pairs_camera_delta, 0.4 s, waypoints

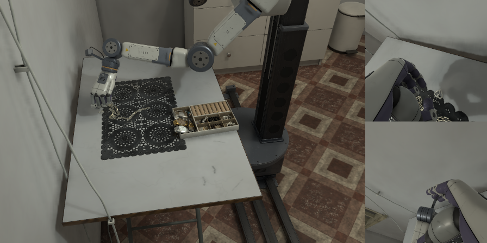R -169 -532 1321, 8 74 -67, -99 16 5, 96, tips 15 -12 123, 21 106 124, 4 106 125, -13 107 122, -28 104 102. L -305 -59 1320, 0 77 64, 38 -59 71, 10, tips 17 -28 107, 17 -65 108, 6 -43 74, -10 -40 66, -21 -39 59. Base. Camera 858, -2 -75 -66

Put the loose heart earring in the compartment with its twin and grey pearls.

L: position x=-8 y=+25 z=+23 rotation rx=+0.0 ry=+2.3 rz=+2.0 grip=+1 thumb thumb_x=+0 thumb_y=+0 thumb_z=+1 index index_x=+0 index_y=+0 index_z=+0 middle middle_x=+0 middle_y=+0 middle_z=-1 ring ring_x=+0 ring_y=+0 ring_z=+0 little little_x=+0 little_y=+0 little_z=+0
